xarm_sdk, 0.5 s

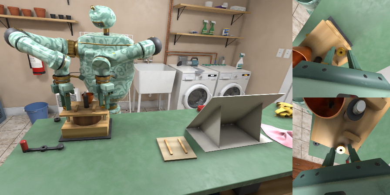R 497 -170 154, 0 -1 -100, 78 63 -1, 40. L 495 5 155, 0 0 -100, 78 62 0, 40. Base. Camera 1195 81 493, -90 18 -39, 17 98 6
right.set_servo_cartesian([496.7, -170.4, 154.3, -179.6, 0.3, 129.0])
right.set_gripper_position(310)
left.set_servo_cartesian([494.8, 5.5, 154.7, 179.8, 0.1, 128.7])
left.set_gripper_position(307)
base.move(0.0, 0.0, 0.0)

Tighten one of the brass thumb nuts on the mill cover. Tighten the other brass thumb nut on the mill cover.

right.set_servo_cartesian([496.3, -170.9, 154.3, -179.9, -0.2, 181.5])
right.set_gripper_position(0)
left.set_servo_cartesian([494.8, 5.2, 154.5, 180.1, 0.0, 181.1])
left.set_gripper_position(0)
base.move(0.0, 0.1, 0.0)
